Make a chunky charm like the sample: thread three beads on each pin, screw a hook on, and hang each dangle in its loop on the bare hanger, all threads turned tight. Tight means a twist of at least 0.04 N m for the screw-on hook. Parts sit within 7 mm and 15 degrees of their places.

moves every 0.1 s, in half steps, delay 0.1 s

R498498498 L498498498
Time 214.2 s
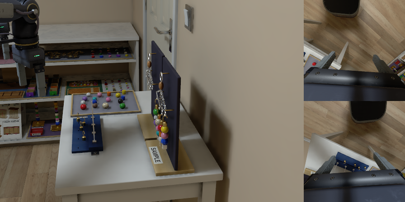C523 R416603519500600500433500574110e378531451 L360601607500600500433500574110e290533573

R498494498 L498494498
R498484500e500484502 L498484498e502484500
R498468500e502466502 L500468500e502468500
R498454498e502456500 L498454500e502458502
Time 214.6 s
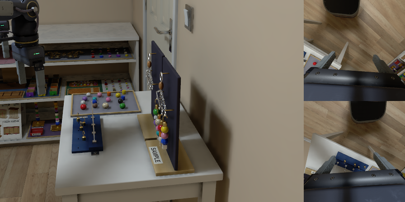C523 R416600519500600500433500574110e378530451 L360599607500600500433500574110e290532573

R500446498e500456500 L498446500e500456500
R500446498e500456500 L498446498e500456500
R498456500e500458500 L498456498e502458500
R498458500e500458500 L498458500e502458500
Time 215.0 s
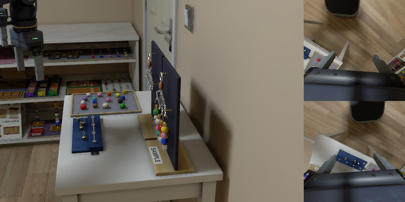C523 R416590519500600500433500574110e378521451 L360588607500600500433500574110e290523573

R498456500e500458500 L498456498e502458500
R498456498e500458500 L498456498e500458502
R498458498e500458500 L498458498e500458502
R498460498e502458502 L498460500e502458502
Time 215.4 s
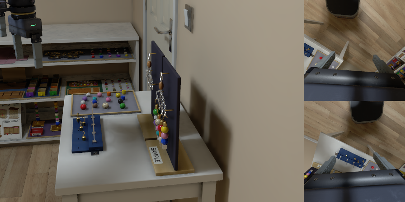C523 R416580519500600500433500574110e378512451 L360579607500600500433500574110e290514573

R498470498e502460502 L498468498e502460502
R498482500e502470502 L500480498e502470502
R498494500
L498500500
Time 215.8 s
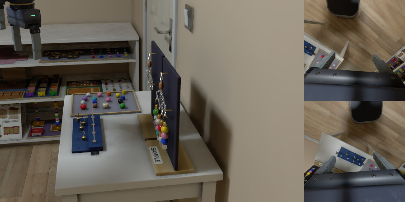C523 R416575519500600500433500574110e378503451 L360573607500600500433500574110e290506573

hold
hold
hold
B502501496
B507503486
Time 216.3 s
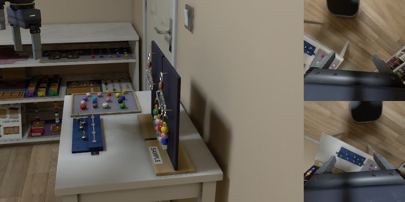C523 R416575519500600500433500574110e378503451 L360574607500600500433500574110e290506573

B514506472
B521509458
B527511446
B532513436
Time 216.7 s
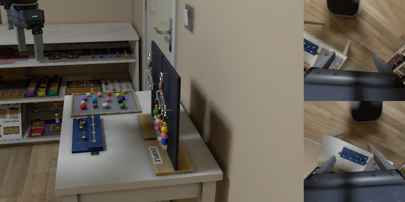C523 R420575516500600500439500579110e378503452 L371574608500600500438500579110e299506580

B535514430
B538515426
B538514425
B537514426
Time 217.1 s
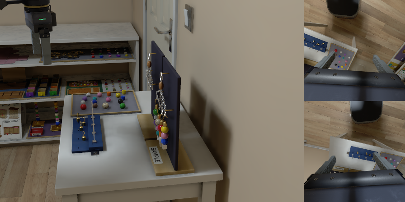C523 R430575507500600500456500590110e376503452 L401574607500600500456500590110e324506594

B535513431
B532513437
B526511447
B519509460
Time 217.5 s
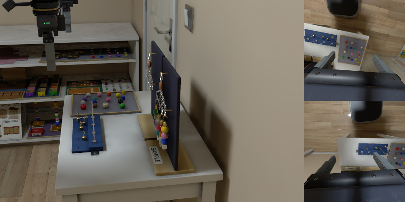C523 R438575496500600500475500597110e374503453 L430574599500600500475500597110e352506602

B513506473
B507503487
hold
hold
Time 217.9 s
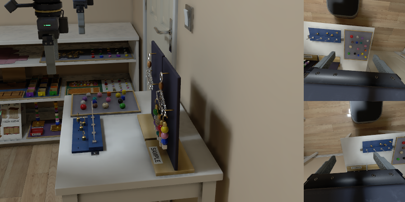C523 R441575490500600500484500599110e372503453 L442574594500600500484500599110e364506604

hold
hold
R501506484500506502500 L497502512
R502512464500512504500 L493508524500500500460
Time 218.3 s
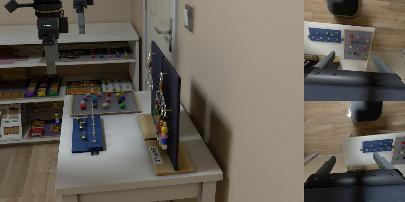C523 R441575490500600500484500599110e373503454 L442574594500600500483500599110e365506604

R503518442500520506500 L488528537500500500460
R502524426498526508500 L485554547500500500460
R499528420497528510500 L487578543
R495526424497526510500 L490596535500500500460
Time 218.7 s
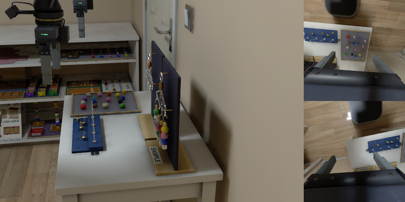C523 R442579479495600500497500600110e373504453 L440580602500600500484500599102e363506606

R494522436500522508500 L490608525500500500460
R493516453500516506500 L493608520500500500460
R493508476 L495606514500500498460
R496500492 L495610510
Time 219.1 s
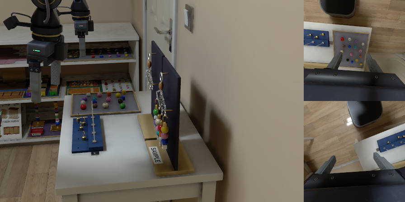C523 R441584466489599501513501599110e373504452 L439602608499600500483500599062e369509608

R498498500498500500500 L496608506
L496606504
L496596504
R498498500 L496586502
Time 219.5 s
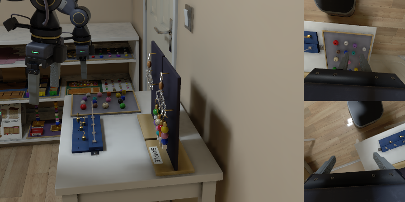C523 R441585465488599500514502599110e373504452 L438626609500600500483500599030e380514610

L498562500
L498536500
L498514500
L498504500
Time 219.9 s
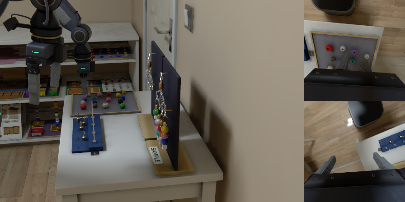C523 R441584465488599500514502599110e373504452 L438640610500600500483500599030e388520611

hold
hold
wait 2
L498496500
R496498500
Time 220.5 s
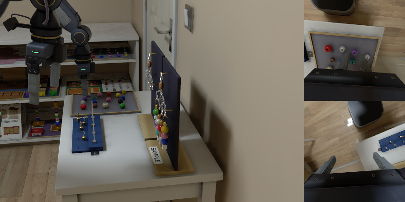C523 R441584465488599500514502599110e373504452 L438640610500600500483500599030e389521611

hold
hold
hold
L498504500
L496512498
